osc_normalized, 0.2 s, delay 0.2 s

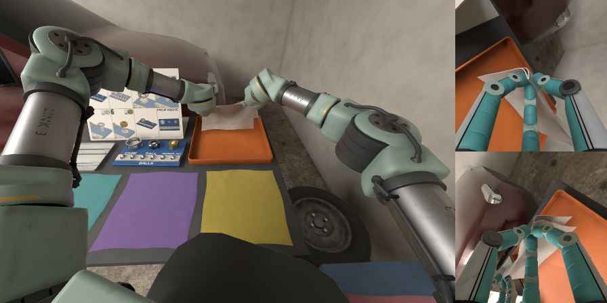R 768 136 171, 78 28 -56, -52 -20 -83, 4, tips 0 -10 147, 8 6 147, -9 6 148. L 719 320 134, 78 28 -56, 53 19 83, 4, tips 0 10 147, 8 -6 147, -8 -6 148. Base. Head 18 42. Camera 107 28 483, 70 23 -67, 31 -95 0

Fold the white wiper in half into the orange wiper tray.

[-0.003, -0.002, -0.011, 0.000, 0.000, 0.000, 1.00, 0.000, 0.000, 0.000, 0.000, 0.000, 0.000, 0.000, 0.000, 0.000, -0.002, -0.003, -0.012, 0.000, 0.000, 0.000, 1.00, 0.000, 0.000, 0.000, 0.000, 0.000, 0.000, 0.000, 0.000, 0.000, 0.000, 0.000, 0.000, 0.000, 0.000]
